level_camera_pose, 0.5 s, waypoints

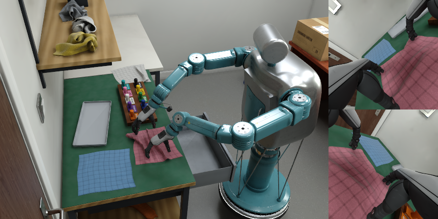R -92 1065 1214, -1 100 0, -88 -1 -47, 92, tips 15 -7 124, 21 100 125, 4 100 125. L -19 1063 1044, -1 100 -1, 95 1 31, 92, tips 15 7 124, 21 -100 126, 4 -100 125. Base. Camera 1901, 1 61 79, 100 -1 0
R477766554499600500412499453092t500500500i500500500m500500500 L495766511499600499595501531092t500500500i500500500m500500500 B500500500

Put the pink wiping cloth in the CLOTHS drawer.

R477766553499600500413499451092 L496766511499600499594501534092
